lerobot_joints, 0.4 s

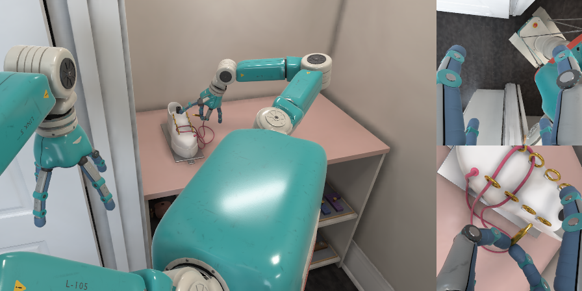R joints 109 124 -112 122 -86 56 -110, 377 -522 108, 41 4 -91, 55 -80 22, 2, tips 0 -7 111, 80 0 120, 0 8 111, -81 0 120. L joints 149 73 -94 116 -36 96 -19, 282 191 353, -1 0 -100, 0 -100 0, 126, tips 0 73 123, 73 0 123, 0 -73 123, -73 0 123. Torso joints 320. Base. Camera -97 507 761, 30 -77 -57, -92 -39 5
{"right_j1.pos": 109.0, "right_j2.pos": 124.4, "right_j3.pos": -111.7, "right_j4.pos": 121.6, "right_j5.pos": -85.7, "right_j6.pos": 56.4, "right_j7.pos": -110.3, "right_grip.pos": 2, "right_thumb_x.pos": 0.0, "right_thumb_y.pos": -7.0, "right_thumb_z.pos": 111.0, "right_index_x.pos": 79.5, "right_index_y.pos": 0.0, "right_index_z.pos": 119.7, "right_middle_x.pos": 0.0, "right_middle_y.pos": 8.3, "right_middle_z.pos": 110.9, "right_ring_x.pos": -80.8, "right_ring_y.pos": 0.0, "right_ring_z.pos": 119.6, "left_j1.pos": 149.4, "left_j2.pos": 73.4, "left_j3.pos": -94.5, "left_j4.pos": 115.6, "left_j5.pos": -36.1, "left_j6.pos": 95.8, "left_j7.pos": -19.2, "left_grip.pos": 100, "left_thumb_x.pos": 0.0, "left_thumb_y.pos": 72.7, "left_thumb_z.pos": 123.1, "left_index_x.pos": 72.8, "left_index_y.pos": 0.0, "left_index_z.pos": 123.1, "left_middle_x.pos": 0.0, "left_middle_y.pos": -72.8, "left_middle_z.pos": 123.1, "left_ring_x.pos": -72.8, "left_ring_y.pos": 0.0, "left_ring_z.pos": 123.1, "t1.pos": 319.7, "forward.pos": 0.0, "left.pos": 0.0, "turn_left.pos": 0.0}

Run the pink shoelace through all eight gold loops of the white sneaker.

{"right_j1.pos": 107.1, "right_j2.pos": 124.2, "right_j3.pos": -116.5, "right_j4.pos": 120.2, "right_j5.pos": -83.4, "right_j6.pos": 45.7, "right_j7.pos": -123.1, "right_grip.pos": 0, "right_thumb_x.pos": 0.0, "right_thumb_y.pos": -5.0, "right_thumb_z.pos": 110.0, "right_index_x.pos": 84.1, "right_index_y.pos": 0.0, "right_index_z.pos": 117.3, "right_middle_x.pos": 0.0, "right_middle_y.pos": 5.3, "right_middle_z.pos": 108.9, "right_ring_x.pos": -84.4, "right_ring_y.pos": 0.0, "right_ring_z.pos": 117.7, "left_j1.pos": 149.4, "left_j2.pos": 73.4, "left_j3.pos": -94.5, "left_j4.pos": 115.6, "left_j5.pos": -36.1, "left_j6.pos": 95.8, "left_j7.pos": -19.2, "left_grip.pos": 100, "left_thumb_x.pos": 0.0, "left_thumb_y.pos": 72.7, "left_thumb_z.pos": 123.1, "left_index_x.pos": 72.8, "left_index_y.pos": 0.0, "left_index_z.pos": 123.1, "left_middle_x.pos": 0.0, "left_middle_y.pos": -72.8, "left_middle_z.pos": 123.1, "left_ring_x.pos": -72.8, "left_ring_y.pos": 0.0, "left_ring_z.pos": 123.1, "t1.pos": 319.7, "forward.pos": -0.3, "left.pos": 0.0, "turn_left.pos": 0.0}
